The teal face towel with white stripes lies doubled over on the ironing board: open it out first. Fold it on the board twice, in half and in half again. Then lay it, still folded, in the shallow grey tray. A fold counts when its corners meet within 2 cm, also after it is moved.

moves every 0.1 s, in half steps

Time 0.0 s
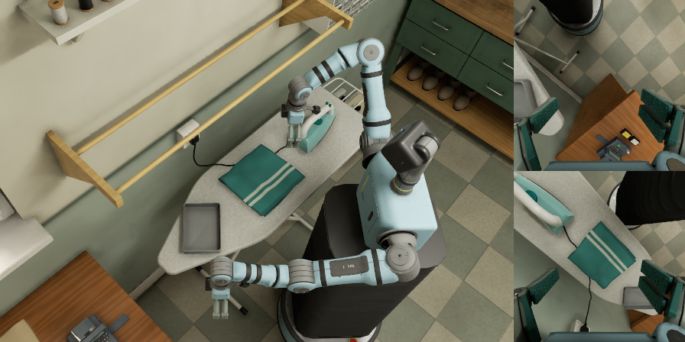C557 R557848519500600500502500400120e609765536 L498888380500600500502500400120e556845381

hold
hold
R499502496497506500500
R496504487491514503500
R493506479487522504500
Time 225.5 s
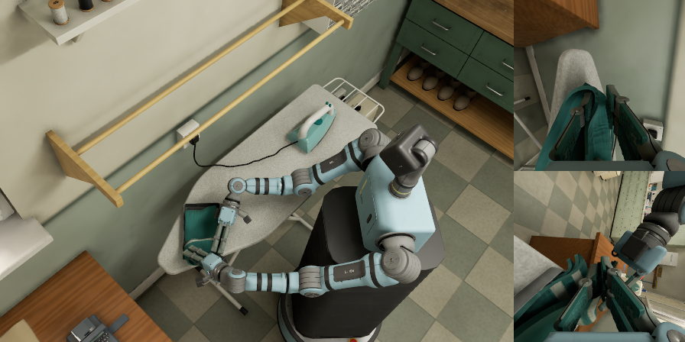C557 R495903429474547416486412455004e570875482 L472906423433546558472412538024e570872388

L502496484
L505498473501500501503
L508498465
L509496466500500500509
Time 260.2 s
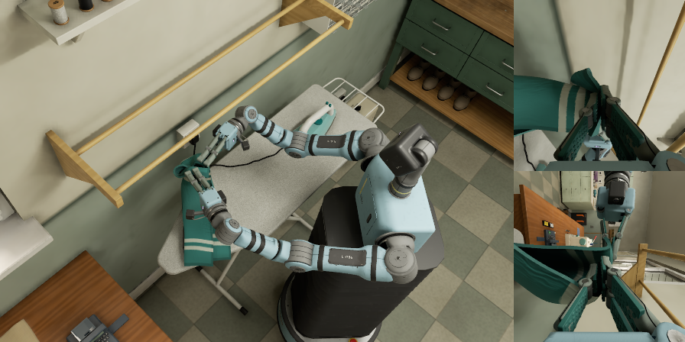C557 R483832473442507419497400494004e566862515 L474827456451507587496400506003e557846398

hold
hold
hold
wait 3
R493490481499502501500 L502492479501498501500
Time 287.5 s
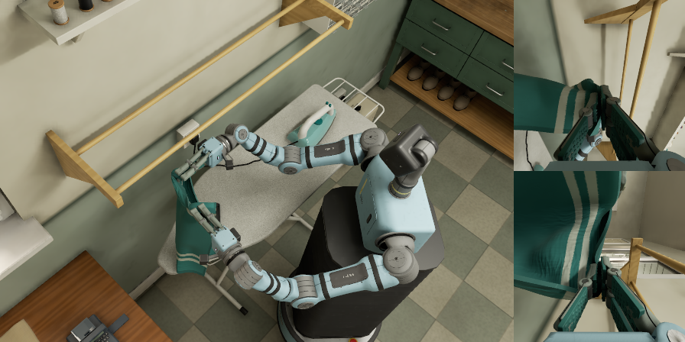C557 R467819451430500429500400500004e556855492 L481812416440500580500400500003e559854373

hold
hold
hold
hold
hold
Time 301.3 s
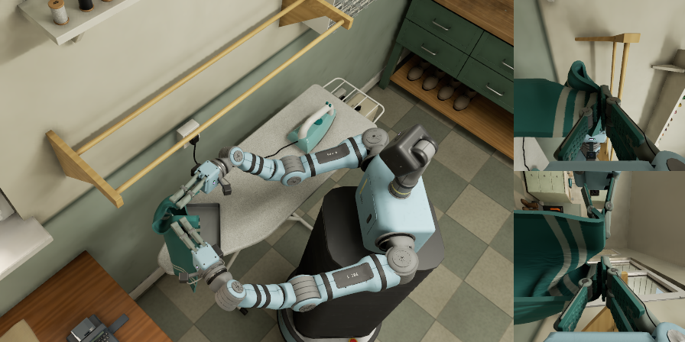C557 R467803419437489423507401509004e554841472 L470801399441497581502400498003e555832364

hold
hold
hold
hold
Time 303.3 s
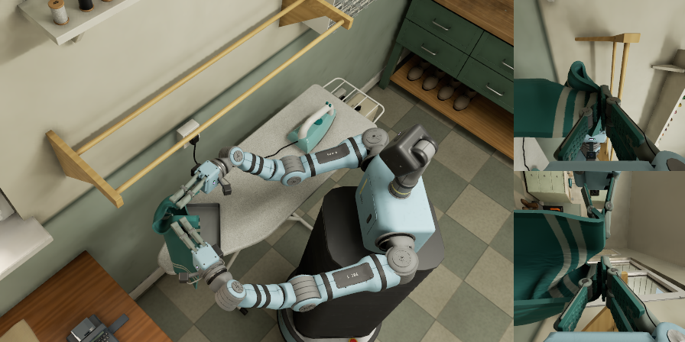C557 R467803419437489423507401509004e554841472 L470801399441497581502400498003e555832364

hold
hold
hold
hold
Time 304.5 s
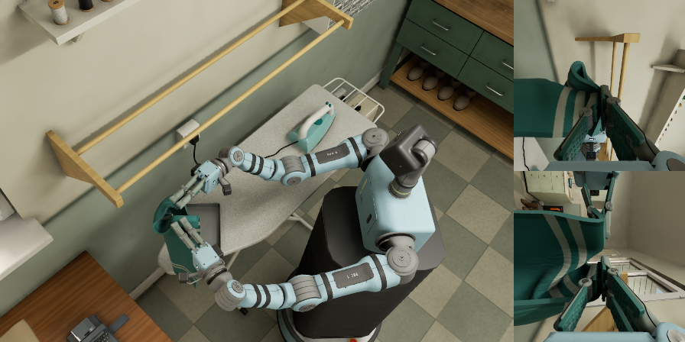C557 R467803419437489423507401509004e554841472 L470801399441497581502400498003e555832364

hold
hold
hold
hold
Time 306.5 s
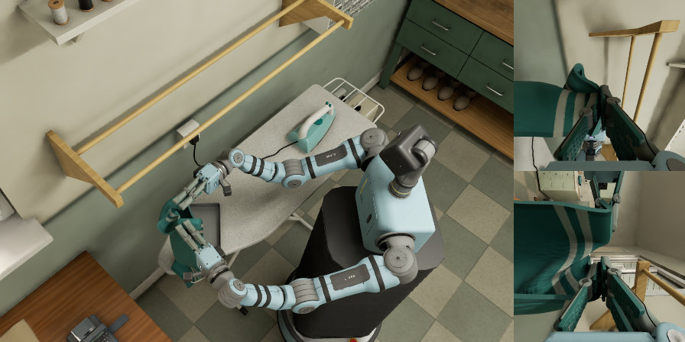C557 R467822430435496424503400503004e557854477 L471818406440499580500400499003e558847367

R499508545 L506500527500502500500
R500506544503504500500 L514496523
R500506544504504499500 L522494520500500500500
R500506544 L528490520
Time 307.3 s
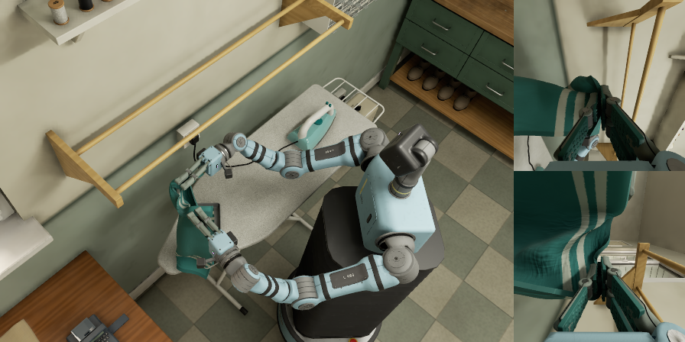C557 R467825448431499428501400500004e558858489 L480815415439500580500400500003e560855372

R502506542501504499500 L525490518500500500500
R502504526 L517494512
hold
hold
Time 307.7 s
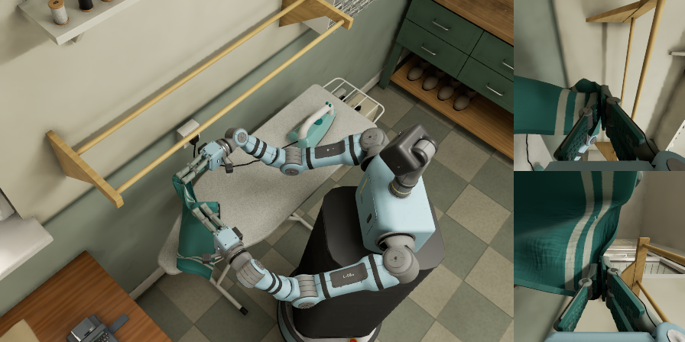C557 R467826453430500428500400500004e558859493 L483814417439500580500400500003e560856374

hold
hold
hold
hold
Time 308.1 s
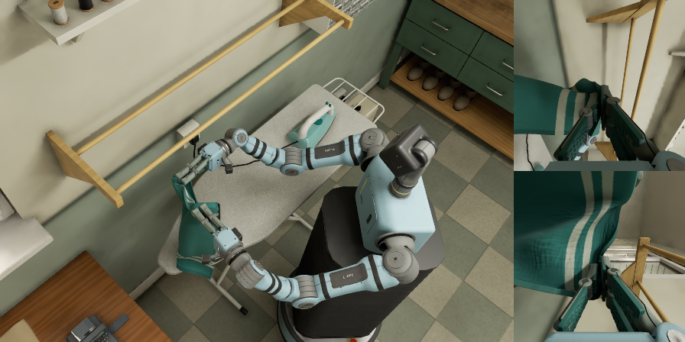C557 R467826453430500429500400500004e558859493 L483814417439500580500400500003e560856374

hold
hold
hold
hold
hold
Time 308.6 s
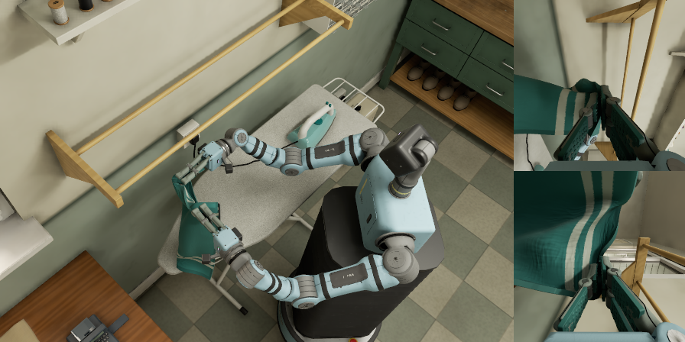C557 R467826453430500429500400500004e558859493 L483814417439500580500400500003e560856374

hold
hold
hold
R501504510501502499500 L501500518
R502506520503502497500 L499500537500502500500
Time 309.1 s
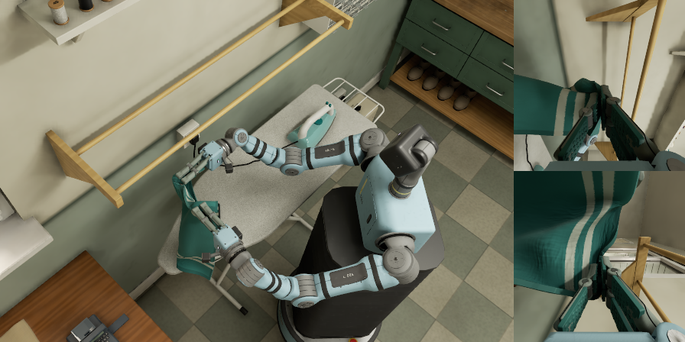C557 R467827454429501429500400499004e558859493 L483814419440500580500400500003e560856375

R504508524503500497500 L499500548
R504508527503500497500 L499500551497504500500
R505510526 L499502548
R505510523503500497500 L499504545499502499500
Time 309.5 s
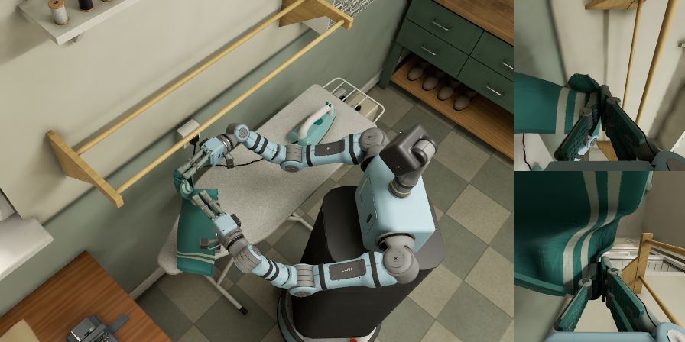C557 R468828459429503429498400498004e559859497 L482815429441501581500400501003e559856382

R505510520 L500506544500504500500
R507510521 L499508545500506500500
R507510521501498499500 L497508544499508499500
R508510523 L496510545499508499500
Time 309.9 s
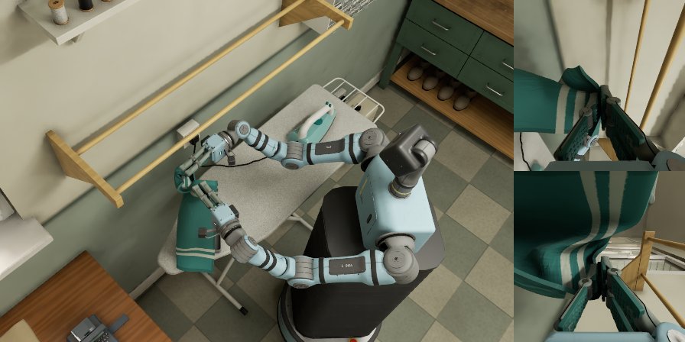C557 R469831464430505429497400496004e560860501 L481816438445502584499400502003e559855389

R508510523 L496510545499508499500
R509512521 L496512545500506500500
R507512521501498499500 L497512544500506500500
R507510519 L499510540499506499500
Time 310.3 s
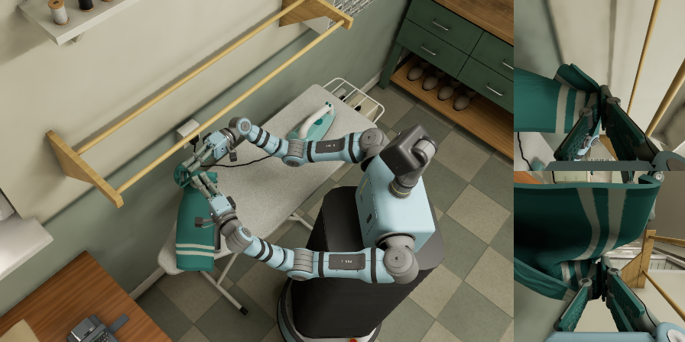C557 R471833468431505428496400496004e562862505 L480819448449502586499400502003e559852394

R504504513 L499506525
hold
hold
R501500499
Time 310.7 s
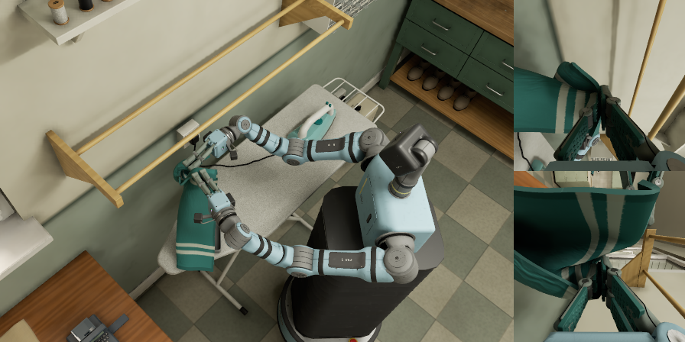C557 R471833469431506428496400496004e562862506 L480820450450503587498400503003e559851396

R501500499 L500498497
hold
hold
R500502500
hold
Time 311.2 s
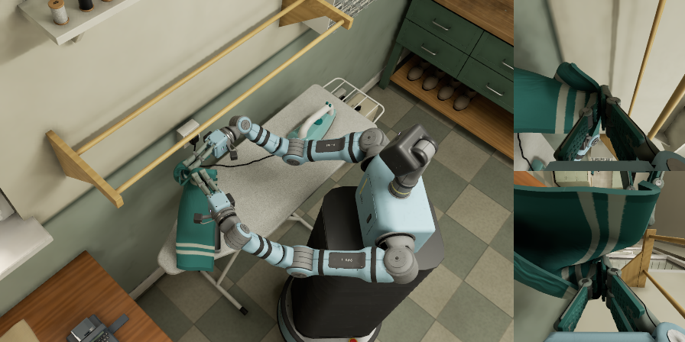C557 R471834469431506428496400496004e562862506 L480820450450503587498400503003e559851396

hold
hold
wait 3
R503498500 L500494500500502500500
L500488497
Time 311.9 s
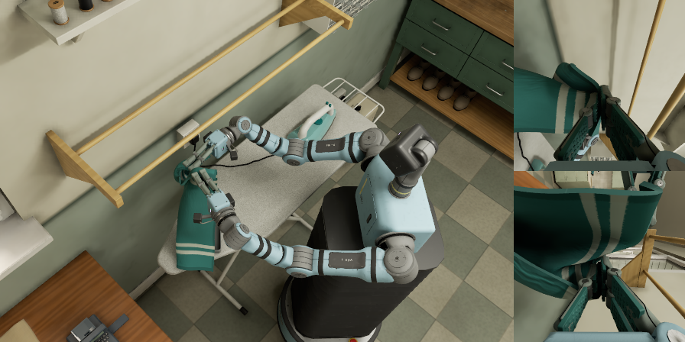C557 R471834469431506428496400496004e562862506 L480819450451503587498400503003e558851395

R504500499 L499486496
R506500500 L497488497
R506498500 L497486497
L497486497
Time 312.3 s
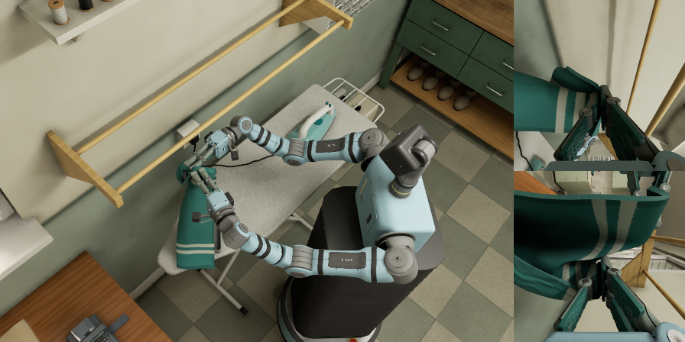C557 R472834469431506428496400496004e563862506 L479816449451503587498400503003e557848395

R503500500500498500500
R501500499
hold
hold
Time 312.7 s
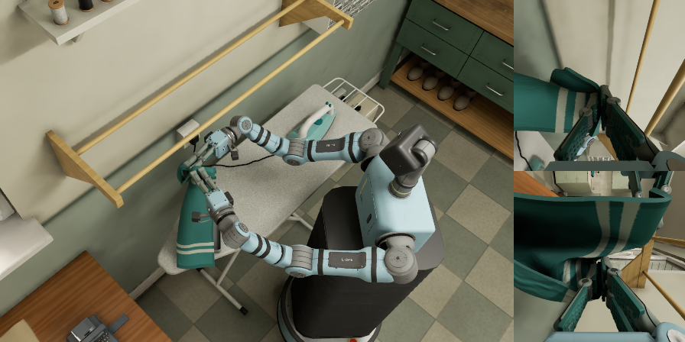C557 R472834469431506428496400496004e563862506 L479816449451503587498400503003e557848395

hold
L503498500
hold
hold
L500500500499502501500
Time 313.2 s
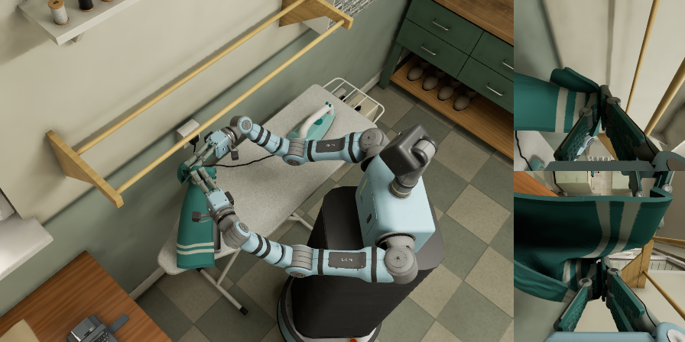C557 R472834469431506428496400496004e563862506 L479816449451503587498400503003e557848395

hold
L501500499500500500500
hold
hold
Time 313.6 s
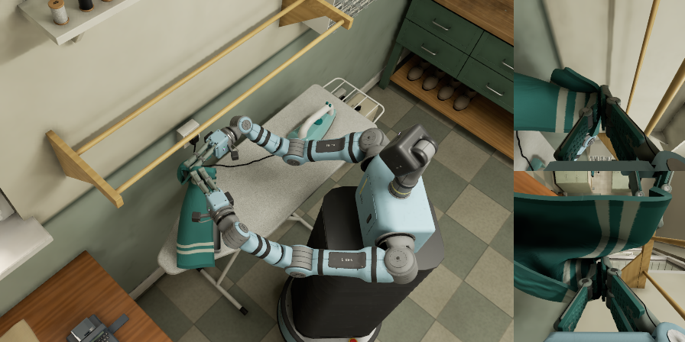C557 R472834469431506428496400496004e563862506 L479816449451504587498400503003e557848394

hold
L500498500
hold
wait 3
R506512506 L500518506500502500500
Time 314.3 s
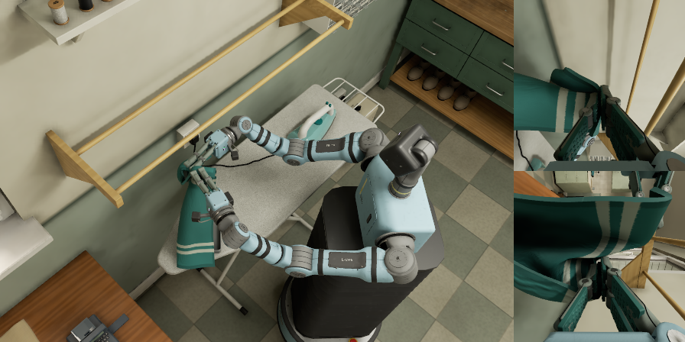C557 R472834469431506428496400496004e563862506 L479816449451504587498400503003e557847394

R510526510503498500500 L500536511497504500500
R511532514504498499500 L500548514496504498500
R508532514504498496500 L498546516496504498500
R510532516504496496500 L498546516497504497500
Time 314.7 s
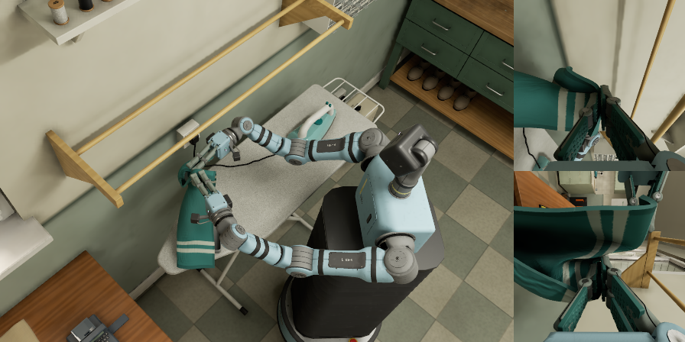C557 R474839471432507427496400494004e565865509 L479823451453505588498400505003e558850395

R510532516503494497500 L498546516497504497500
R509530519503494497500 L500544517497506497500
R509528519503496497500 L500542520496506498500
R509528519504496499500 L500542520496506498500
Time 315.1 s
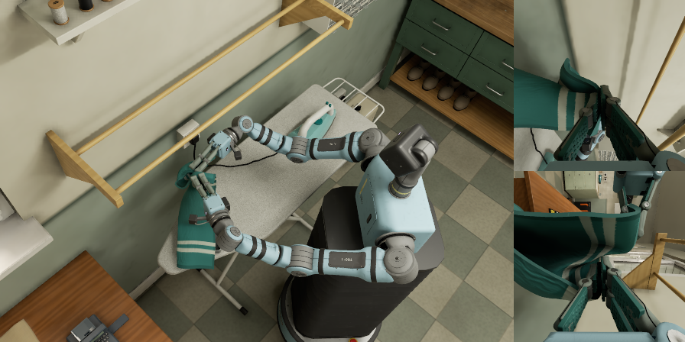C557 R476846475435511425494401491004e567866512 L478833456457508590497400507003e559851397

R511530517504494499500 L500544520496506498500
R511530517504494496500 L501544518494504497500
R511528517504494496500 L501542518494504497500
R512528516507492496500 L501542516494504497500
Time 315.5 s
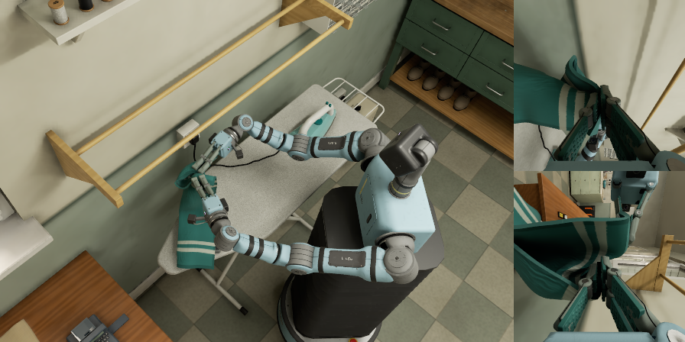C557 R478852479438514423493401488004e569867515 L478843460461511591496401510003e559851398

R514530514507492496500 L500544514493502496500
R512530513507492496500 L501546513492502494500
R512528513506492494500 L501542513492502494500
R508516509 L501526507
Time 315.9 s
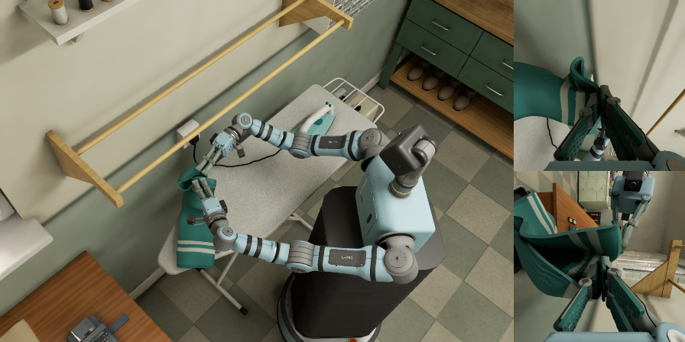C557 R481858482443519420491402483004e570866517 L478852463463516592493401514003e559850399

R503506503 L501510501
hold
hold
hold
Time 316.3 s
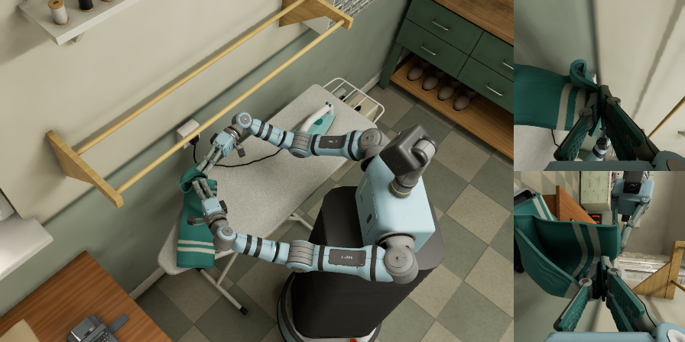C557 R481859482444520420490402483004e570866517 L479853463463517591492401515003e559850399

hold
hold
hold
hold
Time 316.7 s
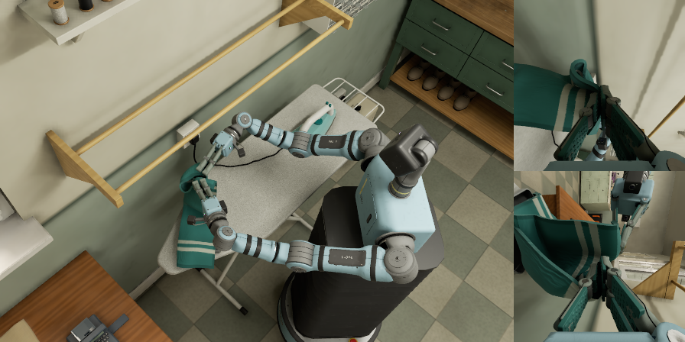C557 R481859482444520420490402483004e570866517 L479853463463517591492401515003e559850399

hold
hold
hold
hold
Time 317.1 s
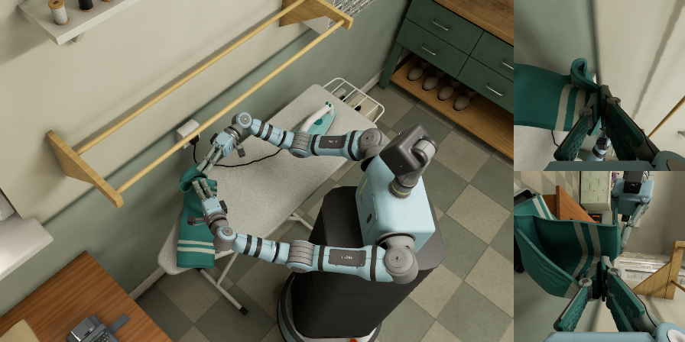C557 R481859482444520420490402483004e570866517 L479853463463517591492401515003e559850399

hold
hold
hold
hold
